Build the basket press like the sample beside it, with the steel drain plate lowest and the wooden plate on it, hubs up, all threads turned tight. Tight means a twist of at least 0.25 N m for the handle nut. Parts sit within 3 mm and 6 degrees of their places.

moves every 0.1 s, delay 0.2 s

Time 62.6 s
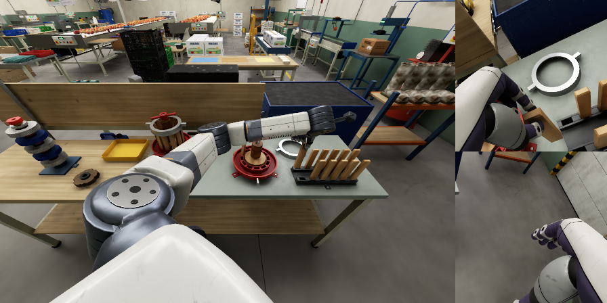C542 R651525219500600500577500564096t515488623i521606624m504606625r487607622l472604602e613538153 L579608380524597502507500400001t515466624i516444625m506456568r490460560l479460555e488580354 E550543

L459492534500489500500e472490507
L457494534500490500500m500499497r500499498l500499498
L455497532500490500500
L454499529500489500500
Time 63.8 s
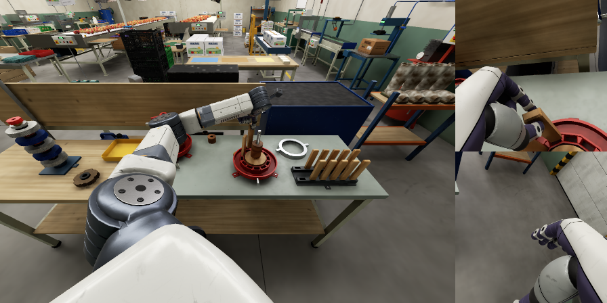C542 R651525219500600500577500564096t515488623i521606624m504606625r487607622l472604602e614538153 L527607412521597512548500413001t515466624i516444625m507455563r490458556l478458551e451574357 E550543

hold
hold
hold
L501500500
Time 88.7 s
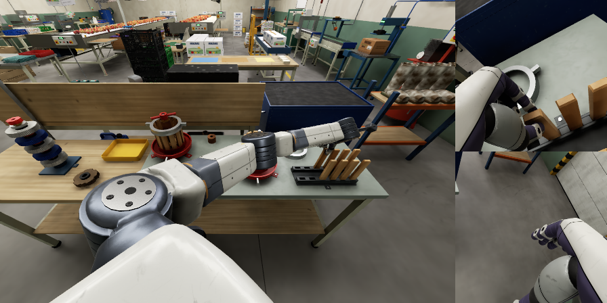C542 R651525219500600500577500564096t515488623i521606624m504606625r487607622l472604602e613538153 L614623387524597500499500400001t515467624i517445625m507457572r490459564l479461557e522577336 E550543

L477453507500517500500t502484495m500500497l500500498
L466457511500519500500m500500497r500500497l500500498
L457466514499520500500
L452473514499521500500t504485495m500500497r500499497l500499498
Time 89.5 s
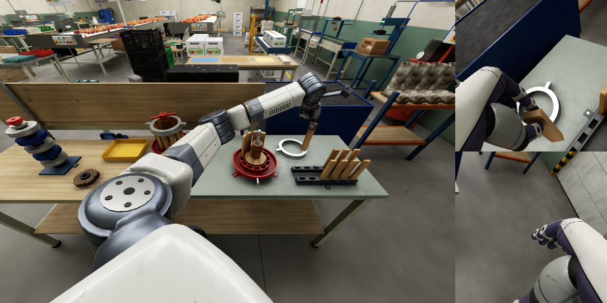C542 R651525219500600500577500564096t515488623i521606624m504606625r487607622l472604602e613538153 L588594395521597489453501412000t514466624i519445626m507456565r490459558l478460553e491571356 E550543

L447508517500520500500t504485495m500499499r500499499l500499499
L449515516500520500500
L453525515499520500500
L460532512499519500500
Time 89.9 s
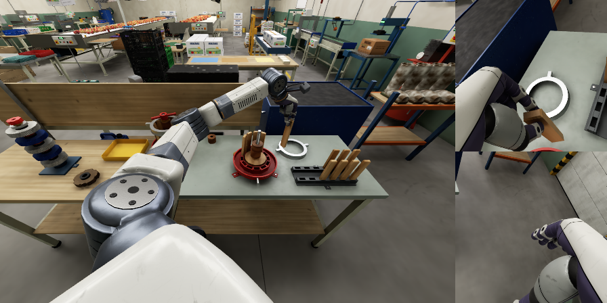C542 R651525219500600500577500564096t515488623i521606624m504606625r487607622l472604602e613538153 L565595401517597484430501429001t515466624i519445626m507456563r490458557l478459551e470572359 E550543

L474533508500515500500
L487530504500511500500t505485495i500515493m500499500r499499499
L496518501
L499507500
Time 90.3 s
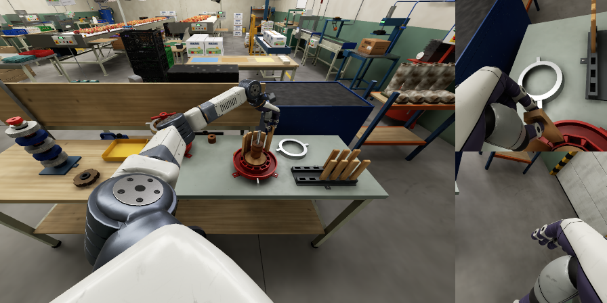C542 R651525219500600500577500564096t515488623i521606624m504606625r487607622l472604602e614538152 L551607406513597479415500448001t515466624i519445626m507456563r490458556l478458551e458576358 E550543

hold
hold
Lt501483494
L501500500500501500500
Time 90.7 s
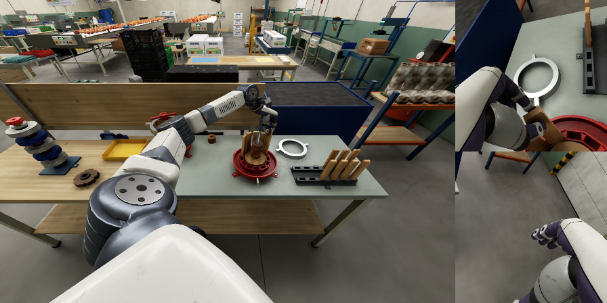C542 R651525219500600500577500564096t515488623i521606624m504606625r487607622l472604602e613538153 L550610406512597479413500450002t518467624i516445625m507455563r490457556l478458551e457577358 E550543

L502501501500503500500
L503501501500505500500
L503501501501507500500
L503501501500506500500
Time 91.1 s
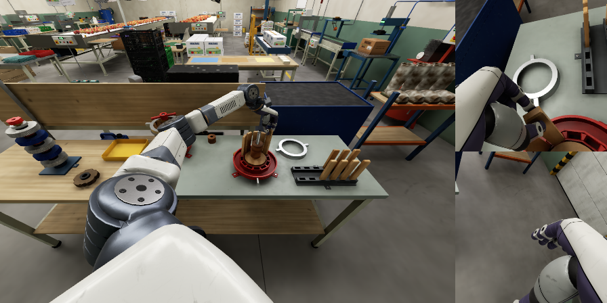C542 R651525219500600500577500564096t515488623i521606624m504606625r487607622l472604602e613538153 L550611406512597478412500453001t517466624i516445625m507455563r490457556l478458551e458577358 E550543

L502501501500505500500
L501502501500503500500t500484494i503516494
L501504501
L500505500
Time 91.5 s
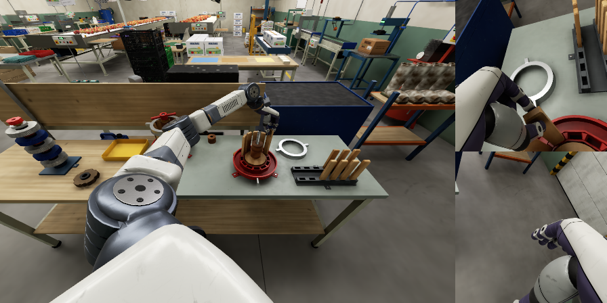C542 R651525219500600500577500564096t515488623i521606624m504606625r487607622l472604602e613538153 L551611407510597478408500460001t517466624i516445625m507455563r490457556l478458551e462578358 E550543

L499505499501500500500
L499506499
L499508498501500499500
L500500501500500500500
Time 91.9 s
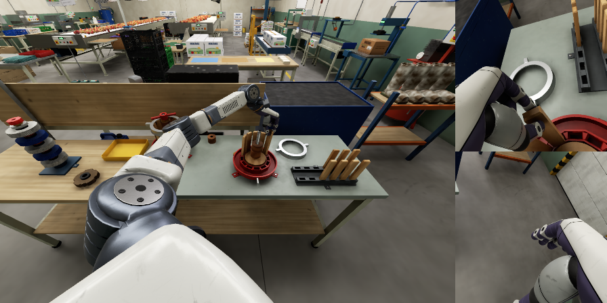C542 R651525219500600500577500564096t515488623i521606624m504606625r487607622l472604602e613538153 L551612407510597479408501461001t516465624i517444626m507455563r490457556l478458551e462578358 E550543

hold
hold
Lt501486495i502518492
hold
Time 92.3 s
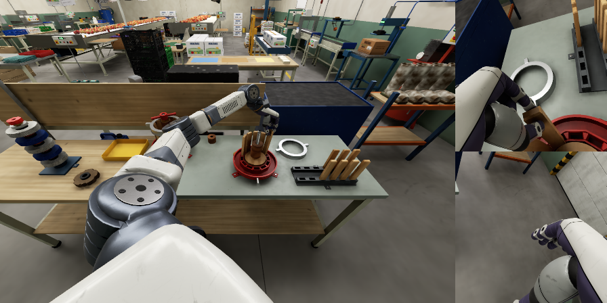C542 R651525219500600500577500564096t515488623i521606624m504606625r487607622l472604602e613538152 L551612407510597479408501461001t516465623i517444626m507455563r490457556l478458551e461578357 E550543

hold
L500497500
L500494500t502484495i503516494
hold
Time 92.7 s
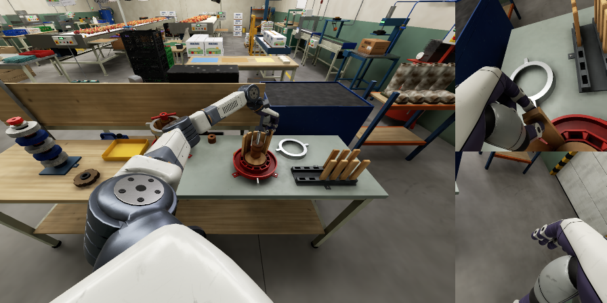C542 R651525219500600500577500564096t515488623i521606624m504606625r487607622l472604602e613538153 L551612407510597479408501461001t516466624i516445625m507455563r490457556l478458551e462578358 E550543

L500497500
hold
hold
hold
